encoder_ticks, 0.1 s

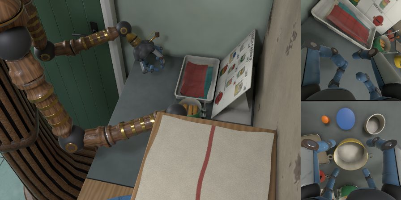R joints 67 14 -57 97 12 -105 -112, 571 -409 872, -1 0 -100, -26 97 0, 131, tips 0 -76 178, 76 0 178, 0 75 178, -76 0 179. L joints -30 -5 27 106 27 -68 138, 651 114 906, 52 -42 -74, 53 -52 67, 28, tips 0 20 172, 34 0 132, 0 -27 179, -34 0 132. Torso joints 541. Base. Camera 323 -1169 2155, 13 65 -75, 96 -27 -6
2810,2210,1396,3155,2189,855,772,131,0,-76,178,76,0,178,0,75,178,-76,0,179,1705,1993,2356,3260,2356,1280,3617,28,0,20,172,34,0,132,0,-27,179,-34,0,132,541,0,0,2048

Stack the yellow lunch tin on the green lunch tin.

2812,2203,1394,3139,2181,877,763,132,0,-75,178,76,0,178,0,76,178,-76,0,179,1705,1993,2356,3260,2356,1280,3617,28,0,20,173,34,0,132,0,-27,180,-35,0,132,541,0,0,2048
